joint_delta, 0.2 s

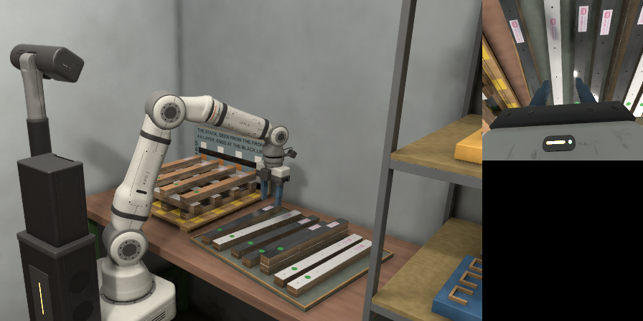R joints 29 14 98 0 69 -19, 487 -236 137, 0 1 -100, -18 -98 -1, 52. Torso joints 313. Base. Camera -692 -918 694, 79 54 -30, 57 -82 2

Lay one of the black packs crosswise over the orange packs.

R558526477495494453500 B500500500
